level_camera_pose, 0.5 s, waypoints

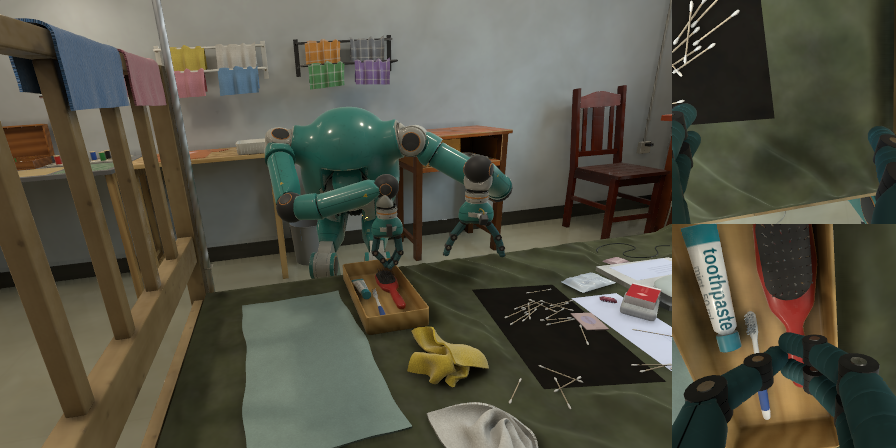R 125 488 1045, 0 100 -1, 100 0 6, 0, tips 0 -6 145, 12 4 147, -12 4 147. L 363 442 991, 0 100 0, -99 0 12, 126, tips 0 75 145, 12 -74 147, -12 -74 147. Base. Camera 597, -2 32 95, 100 6 0
R531622511500600499600500506000t500500500i500500500m500500500 L591610498500600500401500512126t500500500i500500500m500500500 B500500500

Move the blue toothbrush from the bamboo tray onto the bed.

R531622511500600499600500506122t500435502i500568501m500565502
